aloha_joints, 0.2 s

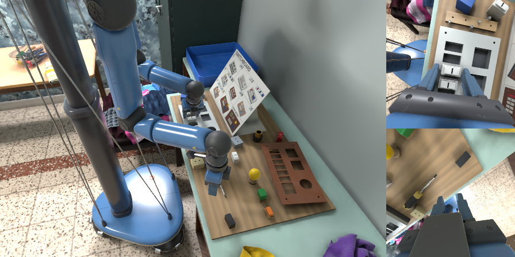R joints 43 -9 112 0 -104 -13, 299 -420 931, 0 0 -100, -50 -86 0, 33. L joints -46 1 88 -16 -105 -47, 331 47 867, 0 39 -92, 100 -1 0, 55. Torso joints 816. Base. Camera 111 -872 1681, 18 70 -69, 97 -24 0
[-0.796, 0.012, 1.534, -0.288, -1.830, -0.819, 0.58, 0.752, -0.149, 1.957, 0.002, -1.810, -0.226, 0.35, 0.816, 0.000, 0.000, 0.000]

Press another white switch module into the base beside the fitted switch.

[-0.774, -0.017, 1.601, -0.247, -1.813, -0.839, 0.58, 0.753, -0.151, 1.960, 0.002, -1.810, -0.226, 0.35, 0.816, 0.000, 0.000, 0.000]
